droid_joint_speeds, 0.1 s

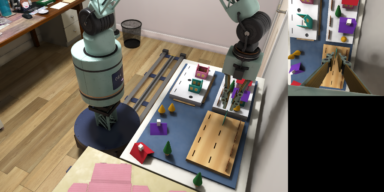R joints 14 37 98 1 45 -103, 793 -182 933, -1 1 -100, 100 -1 -1, 16. Torso joints 51. Camera 808 -1013 1629, -33 68 -66, 90 44 0

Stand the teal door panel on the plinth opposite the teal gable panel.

[0.00, 0.00, 0.00, 0.00, 0.00, 0.00, 0.91, 0.000]
